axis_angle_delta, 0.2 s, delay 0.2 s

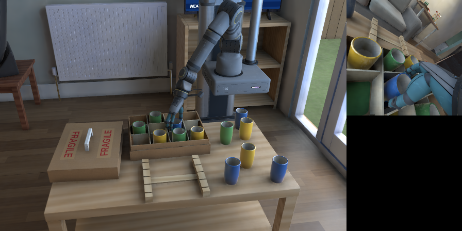R 390 -320 534, -1 -1 -100, 73 -68 0, 65, tips 13 0 105, 17 78 105, 3 78 106. Base. Camera 1572 -478 1256, -86 11 -49, 12 99 0

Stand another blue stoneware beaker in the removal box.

position: 0.5 0.5 3.8; rotation: 0.01 0.02 1.00 0.7; thumb: 0.0 0.0 0.0; index: 0.0 0.0 0.0; middle: 0.0 0.1 0.0
base: 0.0 0.0 0.0
